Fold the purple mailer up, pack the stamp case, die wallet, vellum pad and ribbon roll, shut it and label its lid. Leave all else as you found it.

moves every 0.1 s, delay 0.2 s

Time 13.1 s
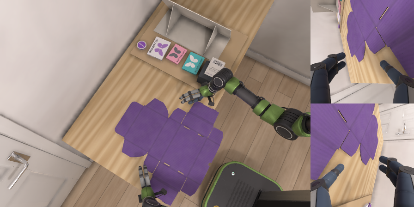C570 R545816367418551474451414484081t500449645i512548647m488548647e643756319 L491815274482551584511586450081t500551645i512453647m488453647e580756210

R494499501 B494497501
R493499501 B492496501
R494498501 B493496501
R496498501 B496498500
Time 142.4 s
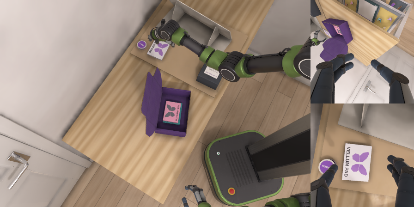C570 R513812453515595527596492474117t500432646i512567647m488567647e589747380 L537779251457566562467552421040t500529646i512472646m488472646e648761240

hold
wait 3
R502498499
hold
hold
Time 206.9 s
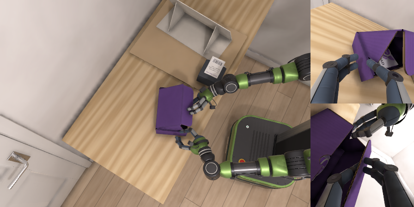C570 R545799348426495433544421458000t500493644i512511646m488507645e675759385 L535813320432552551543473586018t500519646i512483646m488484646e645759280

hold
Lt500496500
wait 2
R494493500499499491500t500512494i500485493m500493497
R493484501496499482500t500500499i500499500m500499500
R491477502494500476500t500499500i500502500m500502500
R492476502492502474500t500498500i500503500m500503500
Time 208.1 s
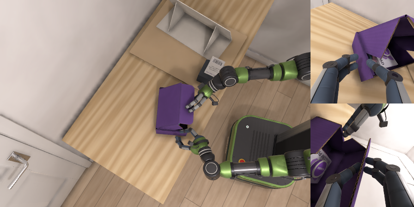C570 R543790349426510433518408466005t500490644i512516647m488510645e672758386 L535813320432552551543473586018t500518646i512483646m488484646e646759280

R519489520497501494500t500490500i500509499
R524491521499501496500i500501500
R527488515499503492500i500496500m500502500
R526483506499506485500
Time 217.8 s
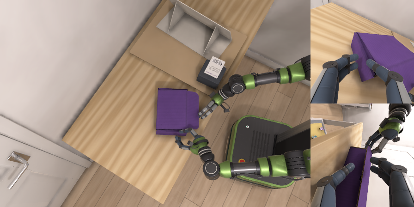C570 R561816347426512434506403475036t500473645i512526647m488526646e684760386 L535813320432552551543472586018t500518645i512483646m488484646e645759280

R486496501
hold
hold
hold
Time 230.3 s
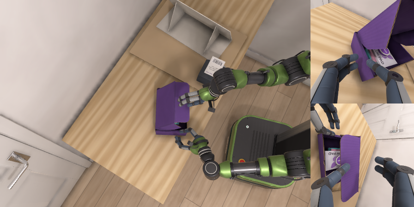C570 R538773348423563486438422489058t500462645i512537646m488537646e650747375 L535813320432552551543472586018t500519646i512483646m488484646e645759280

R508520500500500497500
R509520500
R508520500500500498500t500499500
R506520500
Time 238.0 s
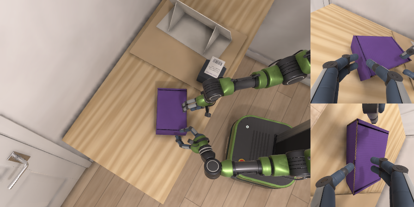C570 R546805352442581491420441486038t500472645i512527646m488527646e648747375 L535809320433555550543474587017t500518645i512483646m488484646e649759280

R503499501
R504498501
R504498501
hold
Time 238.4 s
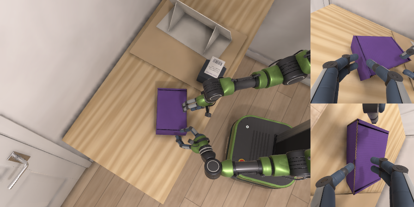C570 R546804352442581491420441486038t500472645i512527646m488527646e649747375 L535809320433555550543474587018t500518645i512483646m488484646e649759280

hold
hold
R519492516494497501500t500504500i500494500m500495500
R537485532489495501500i500491500
R550482548486494503500t500504500i500496500
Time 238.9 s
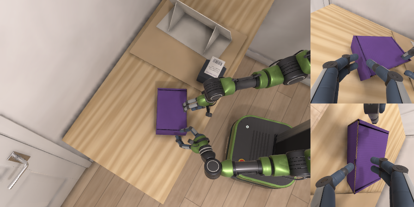C570 R547804352442581491420441486038t500472645i512527646m488527646e649747375 L535809320433555550543474587018t500518645i512483646m488484646e649759280

R552482555485493504500t500504500i500496500m500495500
R551485559486493506500t500504500i500497500
R548487560486493508500t500502500i500500501m500499500
R546490560488494510500t500507498i500495499m500495499
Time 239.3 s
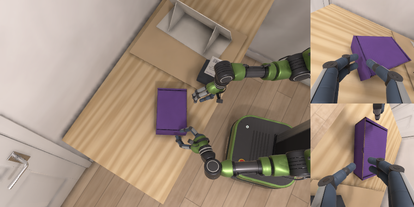C570 R560799365441577476423438490028t500477645i512521646m488522646e665756384 L535809320433555550543474587018t500518645i512483646m488484646e649759280

R545492561489495512500t500502500i500499500m500498500
R545494561490496514500t500508498i500493498m500493498
R545495562491498517500t500498501i500501500m500501500
R544497562493499519500t500498501i500501501m500501501
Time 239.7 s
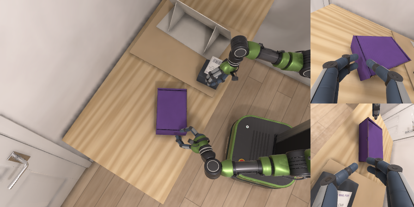C570 R575795386436566460430429494018t500482644i512517646m488518646e683760390 L535809320433555550543474587018t500518645i512483646m488484646e649759280

R544500562496501522500
R542503562499502524500
R541507562503504525500
R536514563508506527500
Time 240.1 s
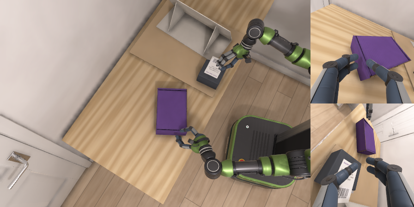C570 R590793407425546453447415501019t500481645i512518647m488518647e696762389 L535809320433555550543474587018t500518645i512483646m488484646e649759280

R529519561511508526500
R519516544509507519500
R510509524
hold
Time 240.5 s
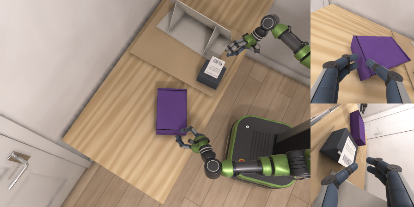C570 R602797429412523459476403497019t500481645i512518647m488518647e701761384 L535809320433555550543474587018t500518645i512483646m488484646e649759280

hold
R500500499501501500500
hold
hold
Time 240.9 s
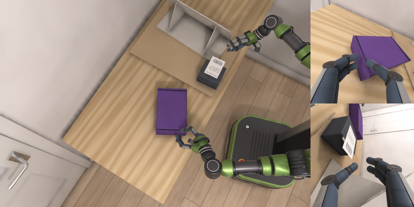C570 R604799435409517463484401494019t500481645i512518647m488518647e701761383 L535809320433555549543474587018t500518645i512483646m488484646e649759280

R501499500
R500505500
R497516499
R494525498
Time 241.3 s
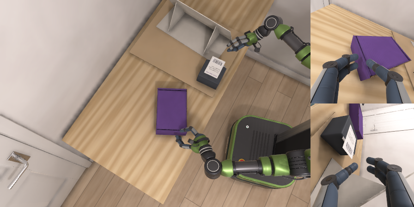C570 R604799435408517464484402493019t500481645i512518647m488518647e701761383 L535809320433555549543474587018t500518645i512483646m488484646e649759280

R493530497
R491527497
R489521495
R487514492
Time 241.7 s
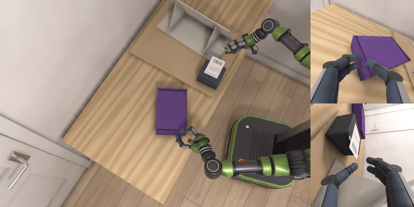C570 R602806434408517464484401494019t500481645i512518647m488518647e700761385 L535809320433555549543474587018t500518645i512483646m488484646e649759280

R487509490
R488505489
R490502488
R492501487
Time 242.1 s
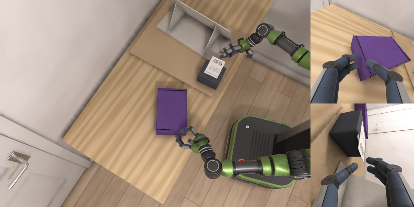C570 R598812432408517464484401494019t500481645i512518647m488518647e699762386 L535809320433555549543474587018t500518645i512483646m488484646e649759280

R493500486
R495499488
R497499493
hold
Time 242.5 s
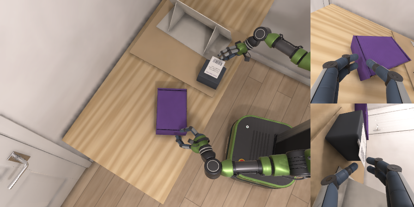C570 R594813428408518464484402493019t500481645i512518647m488518647e699762386 L535809320433555549543474587018t500518645i512483646m488484646e649759280

hold
hold
hold
hold
R500499499
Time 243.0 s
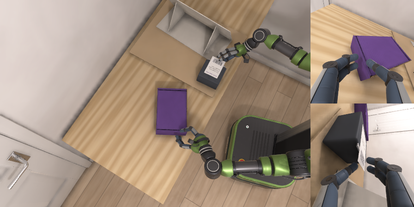C570 R593813426408517464484402493019t500481645i512518647m488518647e700762386 L535809320433555549543474587018t500518645i512483646m488484646e649759280

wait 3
R498501499t500504500i500495500m500495500
R497501498i500494500
R497501498t500505500i500494500m500494500
Rt500505500i500494500m500494500
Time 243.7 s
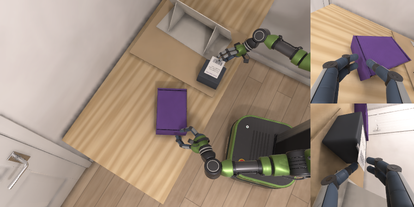C570 R593813426408517464484402493018t500482645i512517647m488517647e699762386 L535809320433555549543474587018t500518645i512483646m488484646e649759280

Rt500505500i500494500m500494500
Rt500505500i500494499m500494499
Rt500505500i500495499m500494499
Rt500505500i500499499m500499499
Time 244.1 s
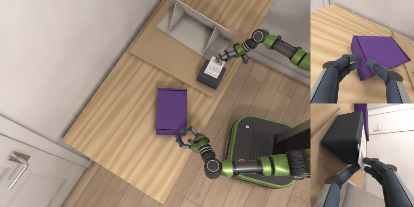C570 R592813425408517464484402493004t500488645i512509647m488510647e699762386 L535809320433555549543474587018t500518645i512483646m488484646e649759280

Rt500501499i500498499m500498499
Rt500504498i500495498m500496498
Rt500506496i500492497m500493497
Rt500507496
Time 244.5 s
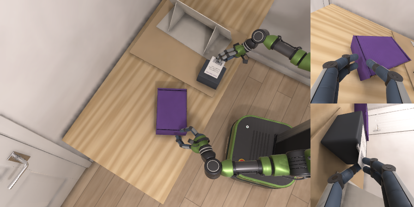C570 R592813425408517464484402493000t500492645i512508647m488508647e699762386 L535809320433555549543474587018t500518645i512483646m488484646e649759280

R501496500
R502491501t500507497
R502485501
R503480502
R503477502m500494498
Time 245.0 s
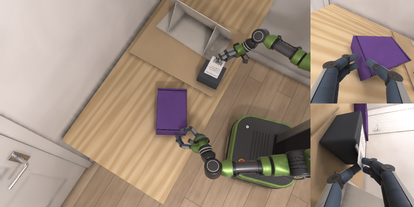C570 R592812425408517464484402493000t500492644i512506646m488507646e699762386 L535809320433555549543474587018t500518645i512483646m488484646e649759280

R503473503
R503471504
R503469504
R502474503
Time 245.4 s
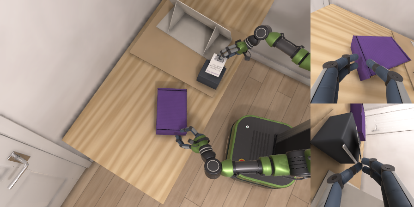C570 R592805426408518464484402493000t500493644i512506646m488506646e701761385 L535809320433555549543474587018t500518645i512483646m488484646e649759280

R502483502
hold
hold
hold
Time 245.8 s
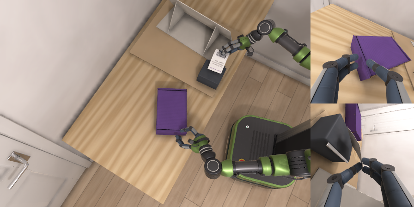C570 R593796427408518464484402493000t500493644i512506646m488506646e701761384 L535809320433555549543474587018t500518645i512483646m488484646e649759280

hold
R502493492500498498500 L502496489494502511500t500506500i500494500m500493500
R505486484501496495500 L504493479489504523500
R506480478501495493500 L507490471484506531500
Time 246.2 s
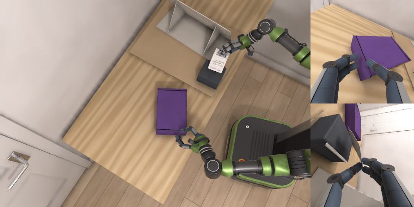C570 R593796428408518464484402493000t500493644i512506646m488506646e701761384 L535809320433555549543474587018t500518645i512483646m488484646e649759280

R507479476502494492500 L510488471483508534500
R506482474502494492500 L513487473482509534500
R505486472503494492500 L516487476481510534500
R504489471503494491500 L519487479481510533500
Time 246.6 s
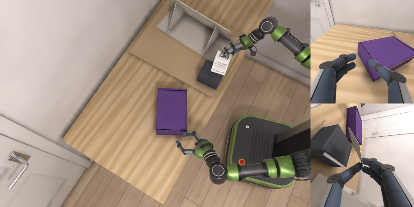C570 R595791421412524460477403491000t500493644i512506646m488506646e703761383 L537805312421540546552503586029t500524645i512477646m488477646e655760279

R504491470504494491500 L522487482481511532500
R505494469504494491500 L527487485480512532500
R505497469504494492500 L530488487479513531500
R505501469504495492500 L533489489479514531500
